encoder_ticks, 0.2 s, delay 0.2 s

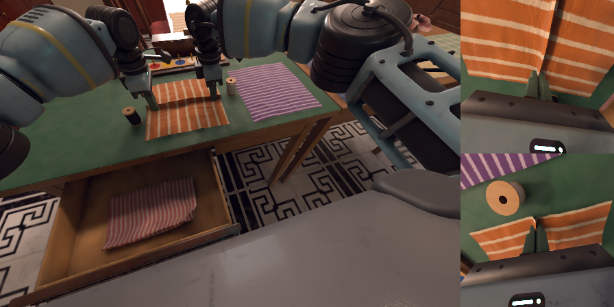R joints 135 8 -105 50 -75 85 -48, 678 -99 793, 0 0 -100, -100 5 0, 2. L joints 128 7 -90 45 91 -91 -55, 686 97 793, 1 0 -100, -100 4 -1, 2. Torso joints 246. Base. Camera 228 -21 1132, 52 -16 -84, -30 -96 0
3580,2143,852,2611,1196,3010,1505,2,3508,2127,1028,2559,3078,1010,1426,2,246,0,0,2048

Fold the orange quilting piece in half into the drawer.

3580,2146,852,2615,1195,3009,1505,2,3506,2125,1028,2554,3078,1009,1424,1,246,0,0,2048
